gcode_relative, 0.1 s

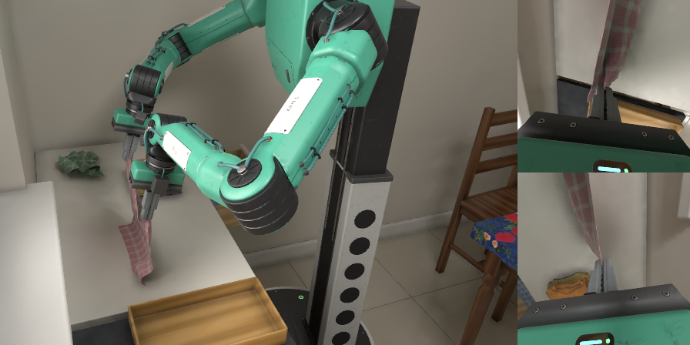R 525 -57 1006, 27 5 -96, 95 16 27, 2. L 484 182 978, 26 4 -96, -95 -15 -27, 2. Base. Camera 491 1159 1633, -23 -84 -49, -97 22 7

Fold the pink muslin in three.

T1 G91 G1 X-8.5 Y-0.1 Z-9.0 A0.0 B0.0 C0.0 S2.9
T2 G91 G1 X-7.6 Y-1.1 Z-7.9 A0.0 B0.0 C0.0 S0.0
